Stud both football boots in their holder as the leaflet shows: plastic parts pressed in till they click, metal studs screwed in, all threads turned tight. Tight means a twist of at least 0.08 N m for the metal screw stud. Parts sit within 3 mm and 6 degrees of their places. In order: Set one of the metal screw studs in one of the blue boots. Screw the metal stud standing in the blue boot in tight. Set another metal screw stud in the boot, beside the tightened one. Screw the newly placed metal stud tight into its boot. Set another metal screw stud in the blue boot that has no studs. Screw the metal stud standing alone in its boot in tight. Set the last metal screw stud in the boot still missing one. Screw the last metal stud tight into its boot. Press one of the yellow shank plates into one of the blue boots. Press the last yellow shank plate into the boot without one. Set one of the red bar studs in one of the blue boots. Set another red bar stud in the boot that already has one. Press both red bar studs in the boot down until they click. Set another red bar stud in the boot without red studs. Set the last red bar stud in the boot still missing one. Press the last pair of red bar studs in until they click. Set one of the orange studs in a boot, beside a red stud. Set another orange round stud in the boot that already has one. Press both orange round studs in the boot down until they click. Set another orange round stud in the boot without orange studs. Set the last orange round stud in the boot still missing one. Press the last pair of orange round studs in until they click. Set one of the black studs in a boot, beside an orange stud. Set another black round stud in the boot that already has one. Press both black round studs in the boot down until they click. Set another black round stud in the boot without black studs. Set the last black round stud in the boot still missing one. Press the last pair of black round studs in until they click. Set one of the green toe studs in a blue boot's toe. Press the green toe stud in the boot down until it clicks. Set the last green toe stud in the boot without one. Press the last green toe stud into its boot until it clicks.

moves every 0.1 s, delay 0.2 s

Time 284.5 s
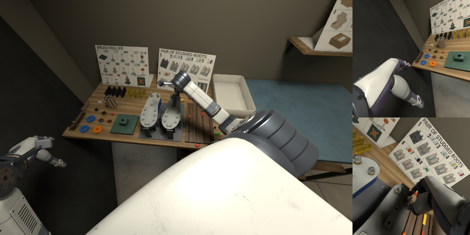C554 R502636389501600500494500600011t515529624i515565626m507544568r490542562l478540555e566616317 L389605286496598520568518429096t515512623i521394624m504394625r487393622l472396602e411626207 E460554

R500499500500445501500m499500502
R500500501500445501500m500500502r500499501l500500501
R500499501499445501500m500500502r500499501
R500499501499445501500m500500502e486486522
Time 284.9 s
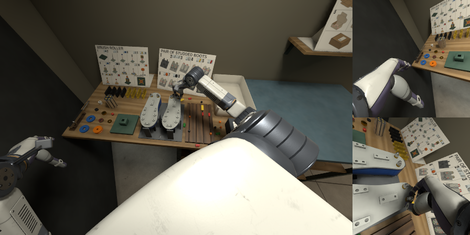C554 R502636388502600500422502563011t515529624i515565626m506544570r490542564l478539559e581602322 L389605286496598520568518429096t515512623i521394624m504394625r487393622l472396602e412626207 E460554

R500499501499445501500m500500502r500499501
R499499501499445502500m500500502
R500499500499445501500m500500502
R499500500499445501500
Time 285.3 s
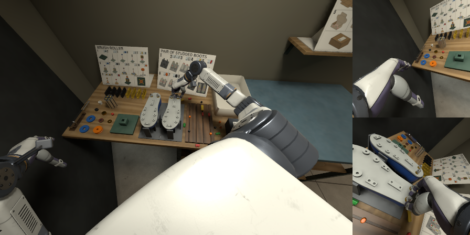C554 R502636388502600500400502494011t515529624i515565626m506544572r490540566l478539559e573598331 L389605286496598520568518429096t515512623i521394624m504394625r487393622l472396602e412626206 E460554

R500500500500446500500
R500499500500449500500
R500499500500466499500
hold
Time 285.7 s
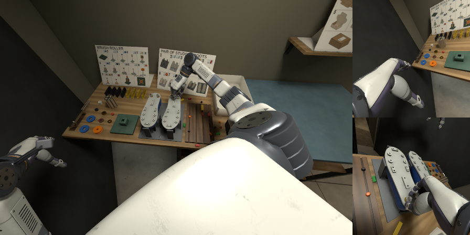C554 R502636388500600500424500435011t515529624i515565626m506544574r490540566l478539559e560594339 L389605286496598520568518429096t515512623i521394624m504394625r487393622l472396602e412626206 E460554

R501500500500497499500
R501500500e502497501
hold
hold
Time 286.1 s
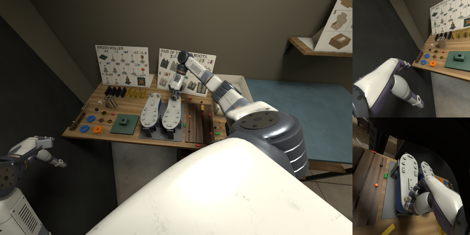C554 R502635388500600500447500416011t515529624i515565626m506544574r490540566l478539559e553591343 L389605286496598520568518429096t515512623i521394624m504394625r487393622l472396602e412626206 E460554

hold
Rt500504500i501494500
hold
R500501500t500504500i501493499e502497501
